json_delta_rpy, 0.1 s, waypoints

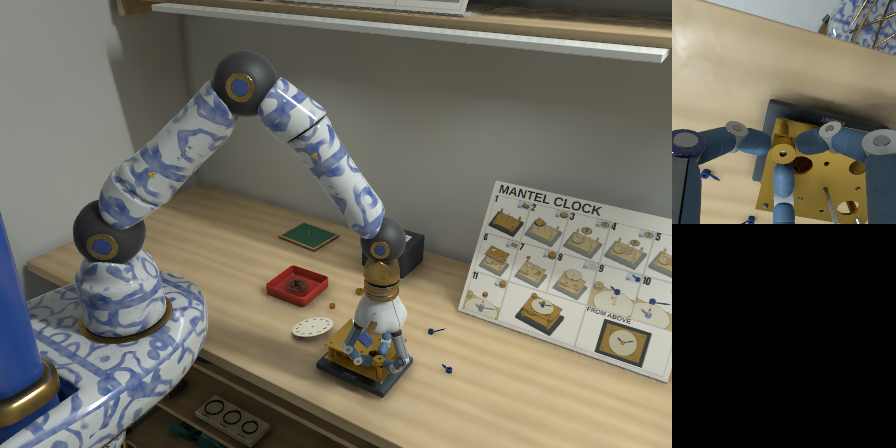R 294 -386 62, 0 -1 -100, 27 96 -1, 24, tips 0 -20 132, 17 10 133, -17 10 132. Base. Camera -446 -791 766, 74 50 -45, 56 -83 0

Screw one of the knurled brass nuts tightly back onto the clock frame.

{"arm": {"position": {"x": -0.6, "y": 0.6, "z": 0.8}, "rotation": {"roll": 0.0, "pitch": 0.0, "yaw": 0.4}, "grip": 0.15, "thumb": {"thumb_x": 0.0, "thumb_y": 3.0, "thumb_z": 0.0}, "index": {"index_x": -2.0, "index_y": -1.0, "index_z": 0.0}, "middle": {"middle_x": 2.0, "middle_y": -1.0, "middle_z": 0.0}}}
